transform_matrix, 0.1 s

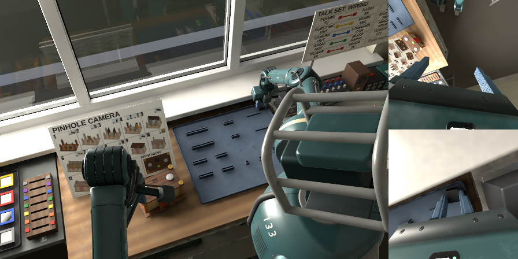R 213 -764 33, 6 -13 -99, -90 -43 0, 27. L 390 147 566, 0 0 -100, 0 100 0, 110. Base. Camera 171 393 1226, 19 -60 -77, -96 -28 -2
right matrix: 0.425 -0.903 0.062 0.213 -0.893 -0.429 -0.132 -0.764 0.146 0.001 -0.989 0.033; gripper: 0.027
left matrix: -1.000 -0.001 0.001 0.390 -0.001 1.000 0.000 0.147 -0.001 0.000 -1.000 0.566; gripper: 0.110
base: 0.000 0.000 0.000

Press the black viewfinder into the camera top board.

right matrix: 0.456 -0.888 0.067 0.218 -0.879 -0.460 -0.122 -0.756 0.139 -0.004 -0.990 0.051; gripper: 0.000
left matrix: -1.000 -0.001 0.001 0.390 -0.001 1.000 -0.001 0.147 -0.001 -0.001 -1.000 0.566
